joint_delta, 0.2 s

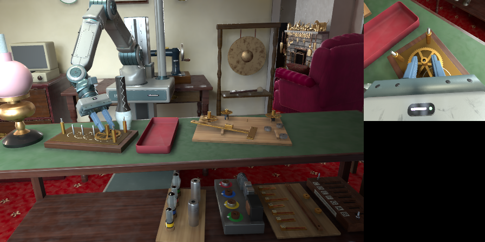R joints 4 48 -4 94 77 39 60, 708 58 63, 43 54 -72, 78 -63 0, 30. Torso joints 495. Base. Camera 1589 399 398, -94 -8 -33, -7 100 -3

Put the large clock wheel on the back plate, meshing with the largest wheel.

R499472491512482511521500 B500500500
